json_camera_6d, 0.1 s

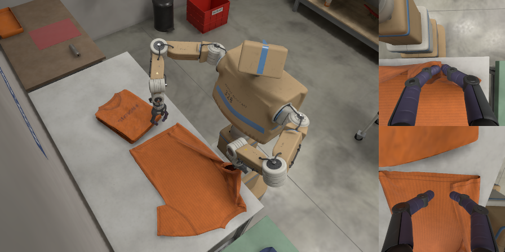R -170 -25 1751, -3 58 82, 80 -48 36, 28, tips 0 -23 146, 0 22 147. L 270 218 1562, 26 37 89, 60 66 -45, 0, tips 0 7 147, 0 -9 148. Base. Camera 1558, 3 -58 -82
{"right": {"position": [-0.170, -0.025, 1.751], "rotation": [-0.598, -0.664, 0.448, 0.801, -0.478, 0.361], "gripper": 0.028, "thumb": [0.000, -0.023, 0.146], "index": [0.000, 0.022, 0.147]}, "left": {"position": [0.270, 0.218, 1.562], "rotation": [0.757, -0.652, 0.046, 0.598, 0.663, -0.451], "gripper": 0.000, "thumb": [0.000, 0.007, 0.147], "index": [0.000, -0.009, 0.148]}, "base": [0.000, 0.000, 0.000]}

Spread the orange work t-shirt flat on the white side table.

{"right": {"position": [-0.170, -0.025, 1.751], "rotation": [-0.598, -0.664, 0.448, 0.801, -0.478, 0.362], "gripper": 0.028, "thumb": [0.000, -0.023, 0.146], "index": [0.000, 0.022, 0.147]}, "left": {"position": [0.275, 0.218, 1.565], "rotation": [0.753, -0.657, 0.033, 0.597, 0.661, -0.455], "gripper": 0.000, "thumb": [0.000, -0.029, 0.122], "index": [0.000, 0.039, 0.109]}, "base": [0.000, 0.000, 0.000]}
